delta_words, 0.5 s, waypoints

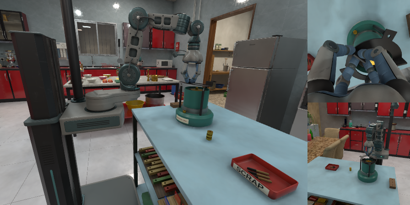R 210 112 819, 0 100 0, 82 0 58, 33, tips 0 -24 155, 9 0 157, 0 27 157, -8 0 157. Base. Camera 374, 1 29 96, 100 -2 0

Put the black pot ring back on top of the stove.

R down 20 tipaway 0 close 15t500530483i454502452m500449457r546502451 B500500500
